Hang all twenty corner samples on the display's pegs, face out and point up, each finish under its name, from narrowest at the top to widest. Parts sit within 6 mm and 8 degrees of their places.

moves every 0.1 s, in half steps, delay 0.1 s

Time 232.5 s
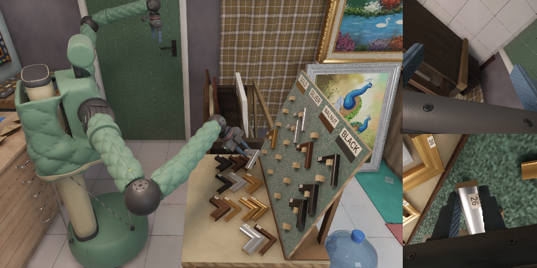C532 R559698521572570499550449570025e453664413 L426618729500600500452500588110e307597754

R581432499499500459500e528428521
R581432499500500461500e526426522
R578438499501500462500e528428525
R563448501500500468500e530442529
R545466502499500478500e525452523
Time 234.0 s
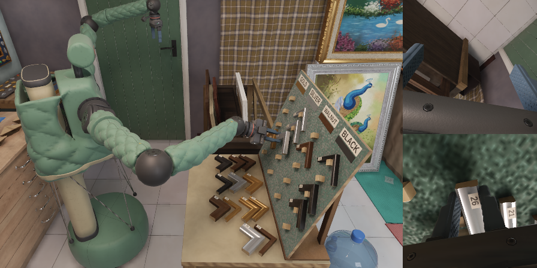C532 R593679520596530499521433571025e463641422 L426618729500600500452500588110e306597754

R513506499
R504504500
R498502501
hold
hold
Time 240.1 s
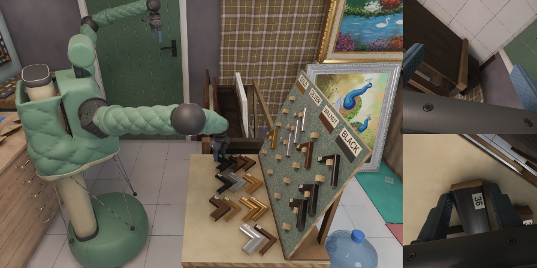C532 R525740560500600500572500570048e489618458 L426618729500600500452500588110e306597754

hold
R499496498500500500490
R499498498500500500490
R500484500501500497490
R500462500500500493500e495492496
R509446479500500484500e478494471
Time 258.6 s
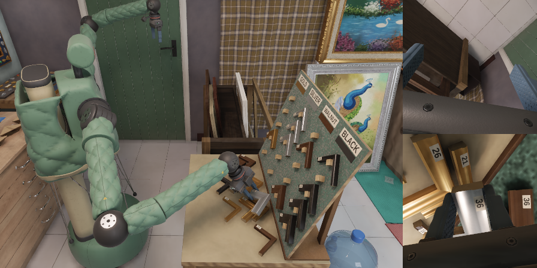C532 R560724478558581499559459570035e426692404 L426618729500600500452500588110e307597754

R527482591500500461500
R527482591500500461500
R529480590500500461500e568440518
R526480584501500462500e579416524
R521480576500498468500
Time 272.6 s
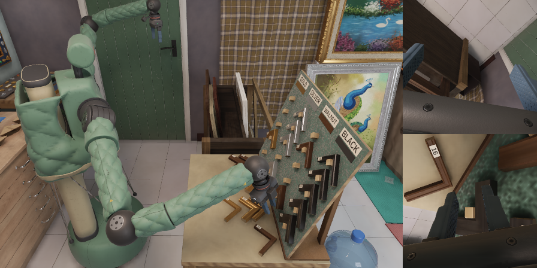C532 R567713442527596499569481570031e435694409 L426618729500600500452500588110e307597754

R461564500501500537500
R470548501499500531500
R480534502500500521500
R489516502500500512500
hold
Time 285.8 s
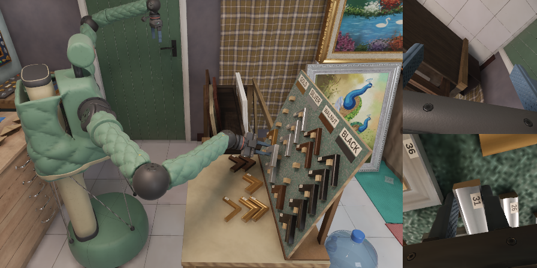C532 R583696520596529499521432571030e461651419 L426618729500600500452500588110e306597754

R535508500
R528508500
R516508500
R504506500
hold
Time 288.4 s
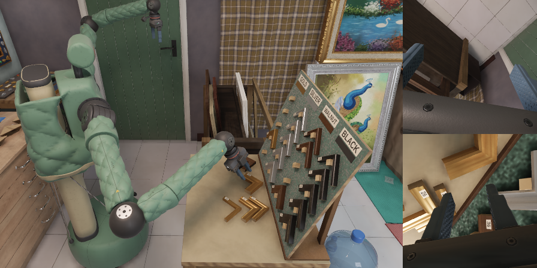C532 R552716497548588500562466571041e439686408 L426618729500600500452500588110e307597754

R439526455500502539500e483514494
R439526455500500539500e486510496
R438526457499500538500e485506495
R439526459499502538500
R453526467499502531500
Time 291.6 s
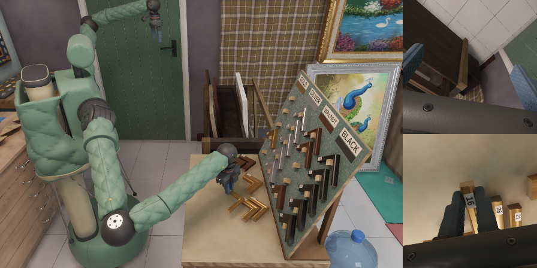C532 R534727486512599499571492570015e432693407 L426618729500600500452500588110e307597754

R553428564501500469500
R554428566501500469500
R552430565500500472500
R552428565500500472500
R552428565499498470500
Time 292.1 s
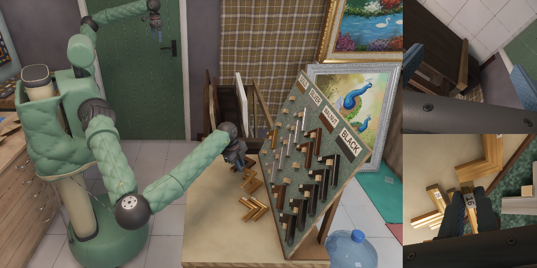C532 R551706505540591499566472570015e449670411 L426618729500600500452500588110e307597754

R553426567501498469500
R553426567502500471500
R552426565500500472500
R552428565499500470500e549402545
R552426565499500470500e550414550
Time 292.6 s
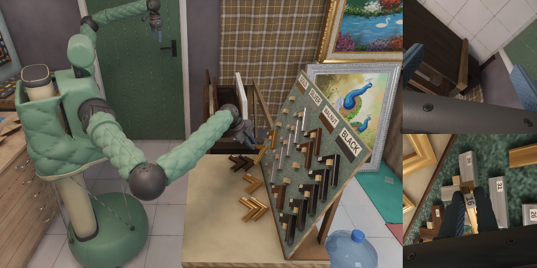C532 R565689521561579499557457570015e459649418 L426618729500600500452500588110e307597754

R550426566500500472500e547416553
R550422566501500469500e546416559
R549424564499500470500
R549424564499498470500
R547422565499498470500
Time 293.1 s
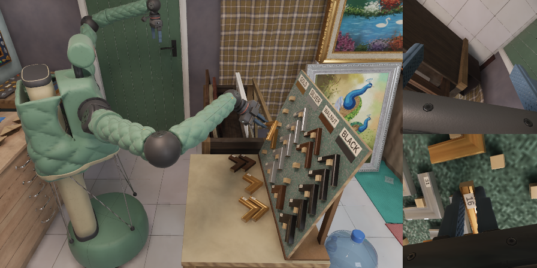C532 R580669539580560498544443570015e471627432 L426618729500600500452500588110e307597754

R548422562500500472500
R548424562502500471500
R549428560500500472500
R540442549500500477500
R528460532500500484500
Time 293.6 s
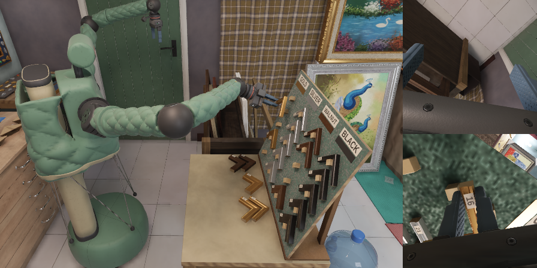C532 R595650557593537499527434570015e480612449 L426618729500600500452500588110e306597754

R514480513499500491500
hold
hold
hold
hold
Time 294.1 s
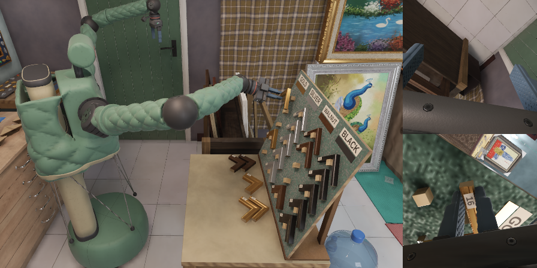C532 R599645561596529499522432570015e483609453 L426618729500600500452500588110e306597754

hold
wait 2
R498498497
hold
R497496499
hold
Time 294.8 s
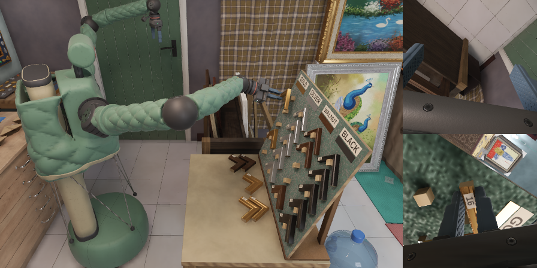C532 R599645561596529499522432570015e483609453 L426618729500600500452500588110e306597754

R507500500
R525506499
R534508499
R534510499
R524508498
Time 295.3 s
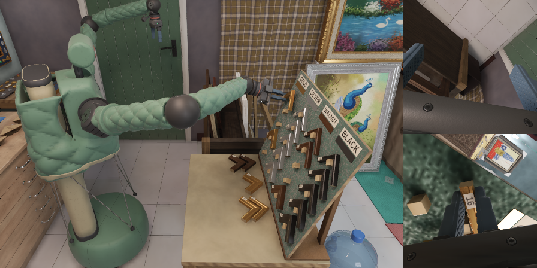C532 R605647561596529499522433570015e484609455 L426618729500600500452500588110e306597754

R508506498
R499504498
R497500499
hold
hold
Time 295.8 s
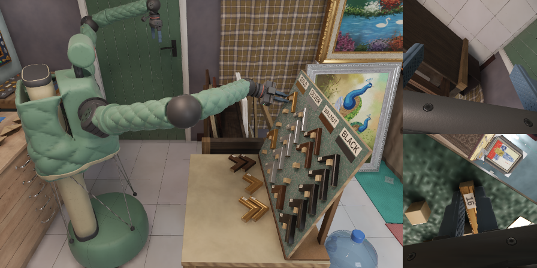C532 R607649561596529499522433571015e486610457 L426618729500600500452500588110e306597754

R497498499500500500523
hold
hold
hold
R495494499
R477490500500500504500
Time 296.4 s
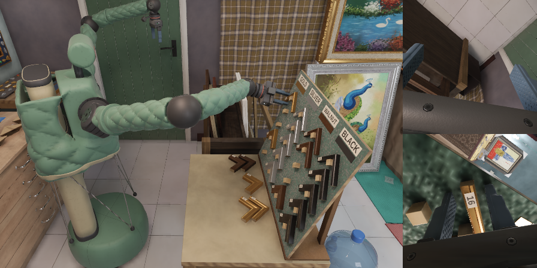C532 R607649561596529499522433571038e485610457 L426618729500600500452500588110e306597754

R453492499499500510500
R434518499500500521500
R427550498500500532500
R433574500502500538500e502508499
R438584501502500538500e506510503
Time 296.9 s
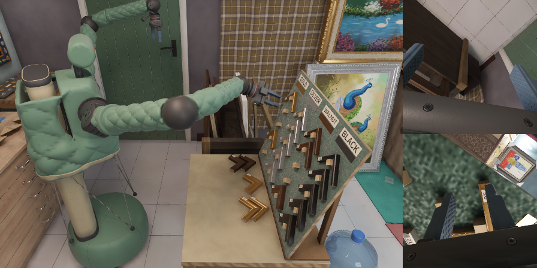C532 R593656561588547499534438571038e482610452 L426618729500600500452500588110e306597754

R440590500500500539500e510512506
R440588500500500539500
R439590498500500539500
R439586498502500538500
R437586499502500538500
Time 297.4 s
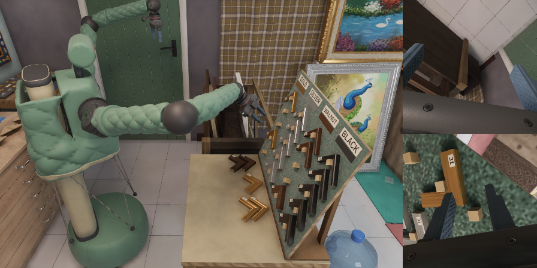C532 R577681561566575499554454570038e483614451 L426618729500600500452500588110e306597754

R437586499499500538500e519516517
R437586499499500538500e521522516
R436586498500500539500
R434584499502500538500
R434580499502500538500
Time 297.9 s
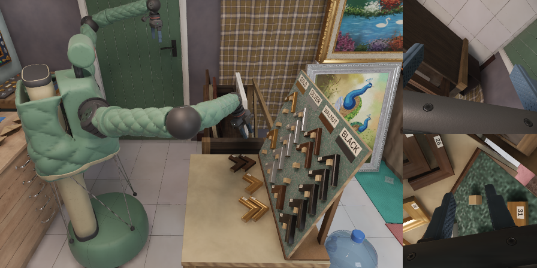C532 R561703561538592499566473570038e486618452 L426618729500600500452500588110e306597754

R434582499500500539500
R437578499501500537500e526502536
R452562500501500530500e523496535
R468544500500500521500
R484522500500500512500
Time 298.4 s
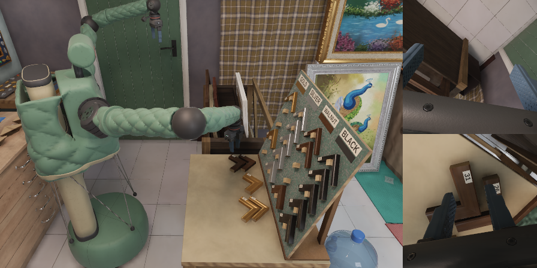C532 R545726561504600500571498570038e490621457 L426618729500600500452500588110e306597754

R495504499500500504500
R499496498
hold
R497502499500500500505
R499528498e515486533
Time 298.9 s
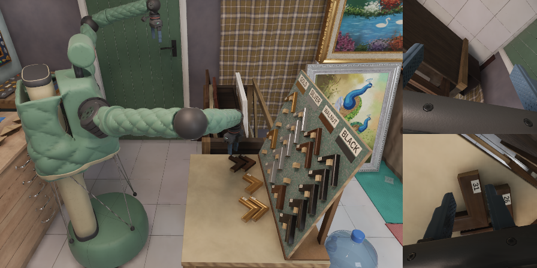C532 R543728561500600500571500570038e491622457 L426618729500600500452500588110e306597754

R502554499e522486545
R500550500500502500500e521500536
R497534499
hold
R497500499
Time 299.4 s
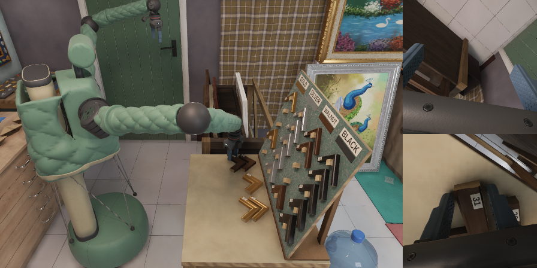C532 R544740561500600500572501569043e494621463 L426618729500600500452500588110e306597754

hold
hold
R499498498500500500460
R499498498500500500460
R499496498500500500460
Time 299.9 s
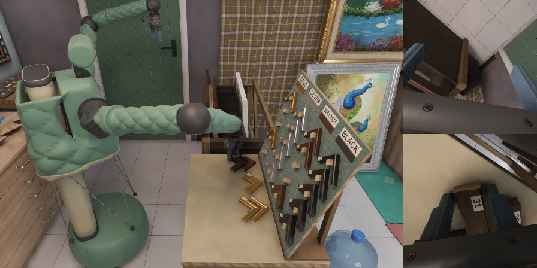C532 R544740561500600500572500569043e494621463 L426618729500600500452500588110e306597754

R497496499500500500490
R497492499501500497490
R500474500501500495490
R503454494498500489500
R516442468499500478500
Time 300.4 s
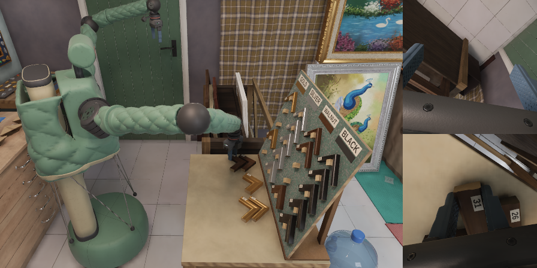C532 R544738561502600500572499569030e493620462 L426618729500600500452500588110e306597754

R530442441500500468500
R535452422499500463500e451514424
R541458411498500462500e447530417
R543464410498500462500e446546416
R543464410498500462500e443558418
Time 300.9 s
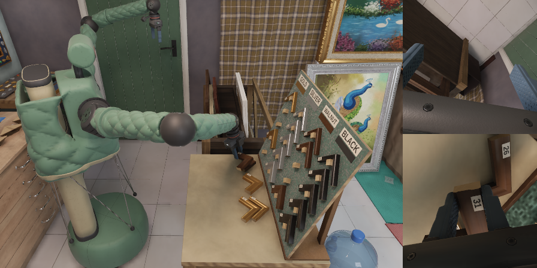C532 R552724545530596500569479570030e479622443 L426618729500600500452500588110e306597754

R542462409498500462500
R538460411498500462500
R534464420498500464500
R529470430498502469500
R527470436499502470500
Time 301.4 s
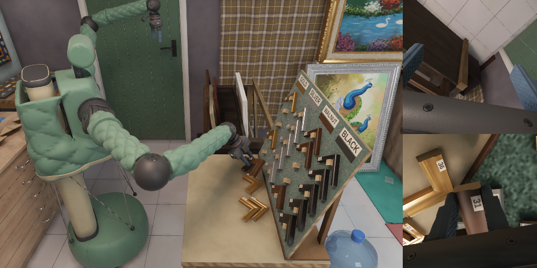C532 R564715520562578500556456570030e457655416 L426618728500600500452500588110e306597754

R528468433501500469500e441630467
R529464427500500468500
R529460423499500466500
R534456415499500463500e438600490
R535456413498500462500e440584493
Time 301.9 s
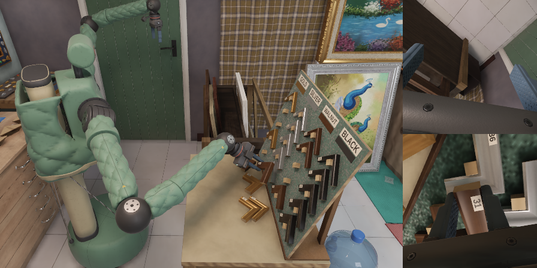C532 R571707502580559500543443570030e442686410 L426618729500600500452500588110e306597754

R535454413497502460500e448586502
R532462428499502466500e461578509
R528474449499500475500
R518482471500500484500
R504492491
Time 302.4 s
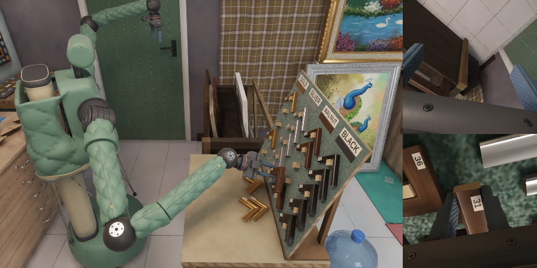C532 R582697481595531499522433571030e428709411 L426618729500600500452500588110e307597754

hold
hold
hold
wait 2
R497492502
hold
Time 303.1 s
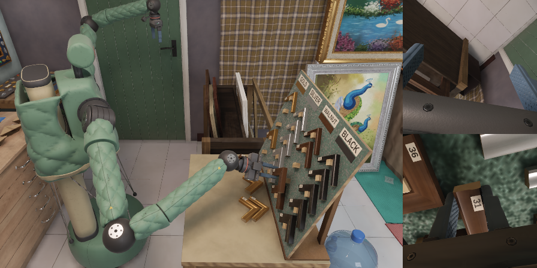C532 R582697480596529499522432570030e428709411 L426618729500600500452500588110e307597754

hold
R498496501
hold
R503496501
R519502501
R532506500500498500500
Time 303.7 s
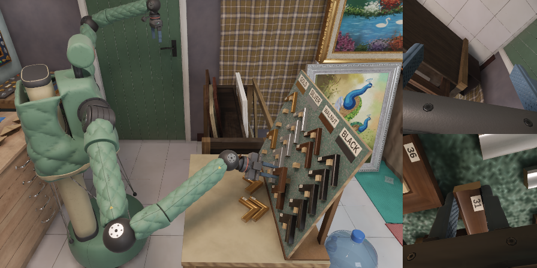C532 R582697480596529499522432570030e429709411 L426618729500600500452500588110e307597754

R534508499e534468503
R528506500
R513506502
R503508501
hold
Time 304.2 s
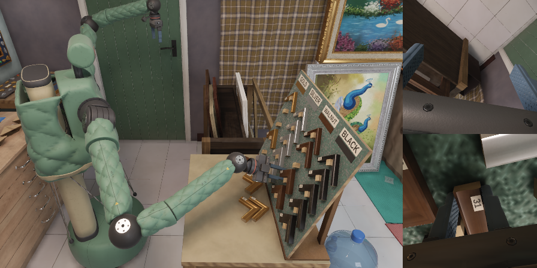C532 R590700480596530500521432570030e434704411 L426618729500600500452500588110e307597754

hold
R496496500500500500511
hold
hold
hold
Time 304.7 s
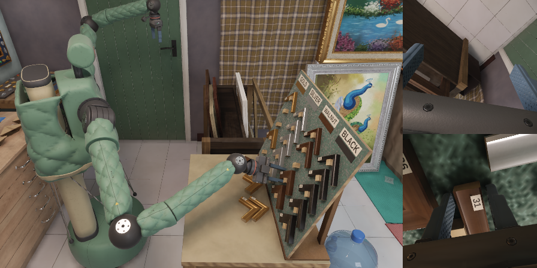C532 R590701480596530499521432570041e434705412 L426618729500600500452500588110e307597754

hold
R482490501499500503500
R461486500500500507500
R449492500501500518500
R448504502501500530500e495462484
R454516504501500537500
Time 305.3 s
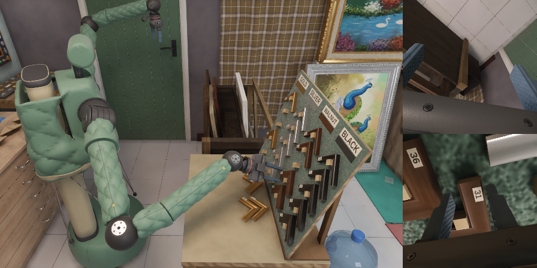C532 R584700480593536500526434570041e431705410 L426618729500600500452500588110e307597754

R458526504500500539500
R462530502500500539500
R462532502499500538500
R461534500499500538500
R461530500502500538500
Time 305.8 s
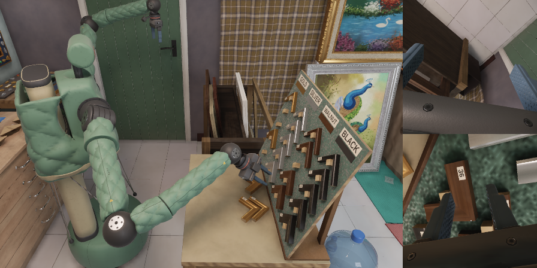C532 R572709481573569500549449570041e432695408 L426618729500600500452500588110e307597754

R460530503502502538500e525456499
R460530503500502539500
R457528502500500539500
R457526502501500537500
R457526502499500538500
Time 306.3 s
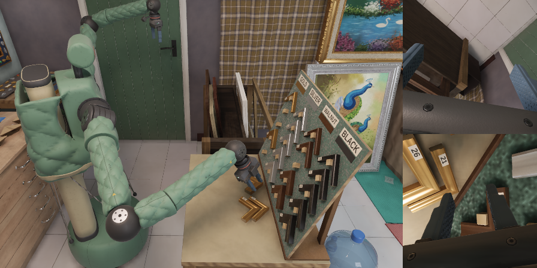C532 R561718481543590500565469570041e437688408 L426618729500600500452500588110e307597754

R457526502500500539500
R456526500500500539500
R457526502501500537500
R466522501500500532500
R477516500501500525500
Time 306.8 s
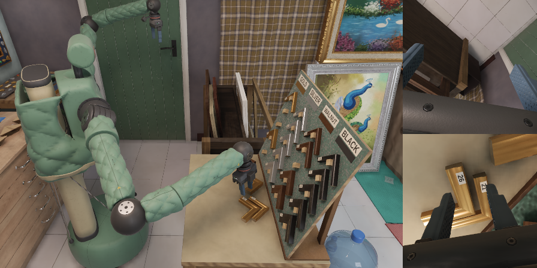C532 R550726481509600500571493570041e442680409 L426618729500600500452500588110e307597754

R487508501499500514500
R494502501500500504500
hold
hold
R496526500500500500497
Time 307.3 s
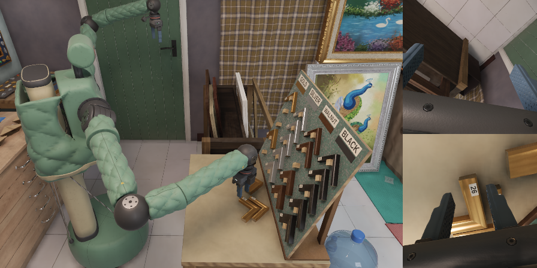C532 R548728481500600500572500569041e444678409 L426618729500600500452500588110e307597754

R496556500e508482502
R496554500
R498530501
R498510501
R496500500
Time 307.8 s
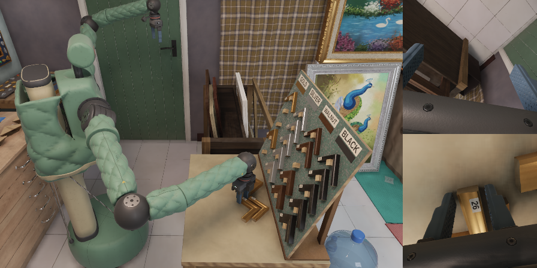C532 R548739481500600500572500569038e444676409 L426618729500600500452500588110e307597754

hold
hold
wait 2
R498496501500500500462
hold
hold
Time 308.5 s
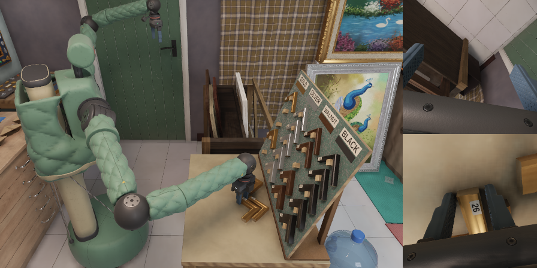C532 R548740481500600500572500569032e444677409 L426618729500600500452500588110e307597754

R497494499
hold
hold
R498484501499500498500
R500462500499500494500
R507442517500500484500
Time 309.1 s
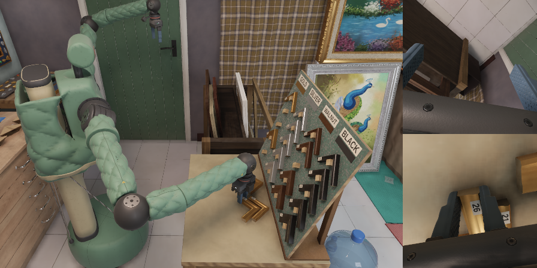C532 R548737481501600500572499570025e443678409 L426618729500600500452500588110e307597754

R520432546500500472500
R532428571499498463500
R538432585500498461500
R541440590500500461500
R541444590500500461500
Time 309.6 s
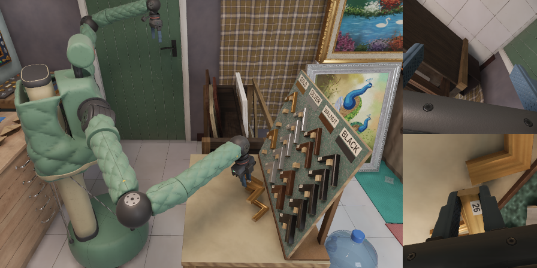C532 R555722495526596500569481570025e447674410 L426618729500600500452500588110e306597754

R541442590500500461500
R540440588501500462500e555404535
R539438591500500461500e558400545
R539438591500500461500e562404554
R540436592500500461500e564406562
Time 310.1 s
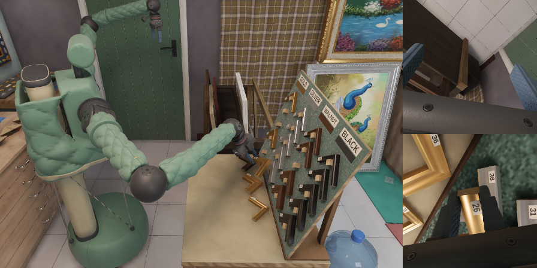C532 R567707519559581499558459570025e460651418 L426618729500600500452500588110e307597754

R538438589499500463500
R538438589498498462500
R537436587500498461500
R538434589500500461500
R539436586500500461500
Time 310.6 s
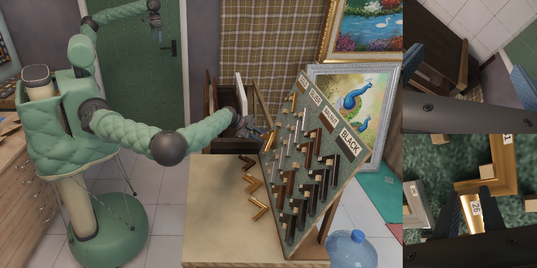C532 R579689547586552499537439570025e479626440 L426618729500600500452500588110e306597754

R537444576500500465500
R532460555499500475500
R522476529500500484500
R509488511
hold
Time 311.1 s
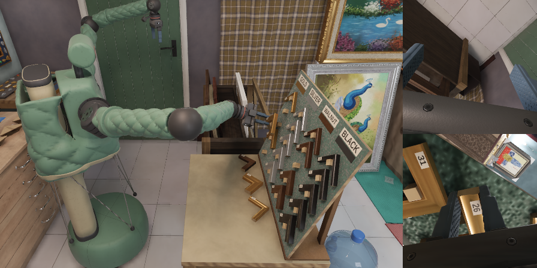C532 R588679562596530499522432570025e487620453 L426618729500600500452500588110e306597754

hold
hold
hold
hold
R498498497
hold
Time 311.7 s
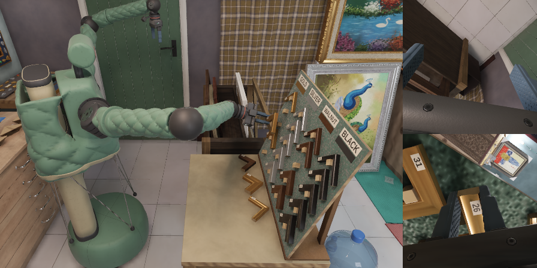C532 R588679562596530499522432570025e487620453 L426618729500600500452500588110e306597754

R498496497
hold
hold
R516502500
R534508499
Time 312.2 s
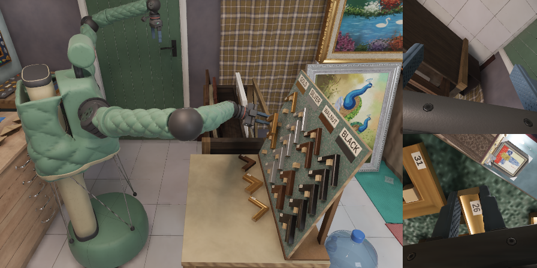C532 R588679562596530499522432570025e487620453 L426618729500600500452500588110e306597754

R537510499
R530508499
R515508498
R503506498
R497502499
